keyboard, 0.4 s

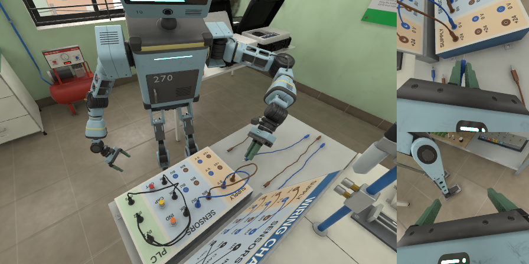R -478 1031 767, 68 73 -6, -15 5 -99, 110. L 231 592 487, -48 70 -53, -29 44 85, 12. Base. Camera 1512, 2 69 73, 100 -3 0

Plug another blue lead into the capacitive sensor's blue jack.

L> a60 r15 w1 k12 e15 l21 x11
